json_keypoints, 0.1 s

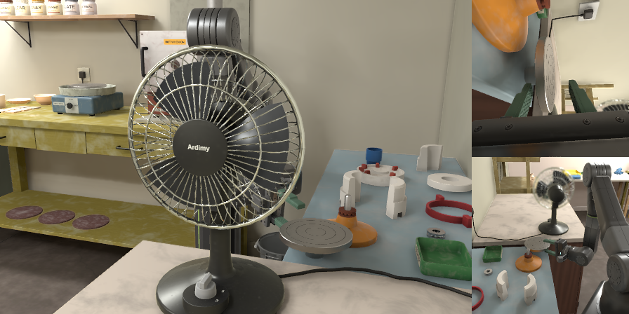R 508 -175 56, 99 -2 -12, 12 0 99, 56. Camera 1213 -756 424, -83 50 -25, 52 86 1
{"arm": {"points": [388.5, -171.7, 70.8, 503.1, -174.6, 18.8, 512.2, -174.6, 93.8]}}

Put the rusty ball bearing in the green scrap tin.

{"arm": {"points": [360.0, -171.8, 80.7, 474.4, -174.3, 28.6, 483.7, -174.8, 103.5]}}
